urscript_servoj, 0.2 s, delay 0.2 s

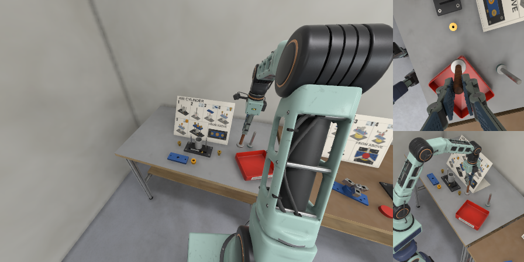R joints 8 24 -4 91 2 65 92, 530 -99 266, 0 -1 -100, 97 -26 0, 15. Torso joints 423. Base. Camera 4 138 716, 75 3 -67, 4 -100 0
servoj([0.1349, 0.4210, -0.0763, 1.5844, 0.0268, 1.1396, 1.6131])
rq_move(227)
set_torso([0.423])
set_base([0.000, 0.000, 0.0000])

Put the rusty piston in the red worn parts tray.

servoj([0.2312, 0.4742, -0.1065, 1.6788, 0.0438, 0.9946, 1.4802])
rq_move(239)
